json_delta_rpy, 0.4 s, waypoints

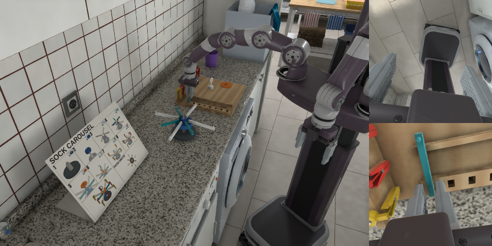R 270 -679 61, 0 0 -100, -50 87 0, 17. L 383 156 280, 0 0 -100, 0 -100 0, 94. Base. Camera 1200 506 971, -48 -64 -59, -80 60 0

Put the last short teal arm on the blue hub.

{"right": {"position": {"x": 0.1, "y": -1.7, "z": -19.6}, "rotation": {"roll": 0.0, "pitch": 0.0, "yaw": 0.1}}, "left": {"position": {"x": 0.2, "y": -0.1, "z": -0.1}}, "base": {"forward": 0.1, "left": 0.1, "turn_left": 0.0}}
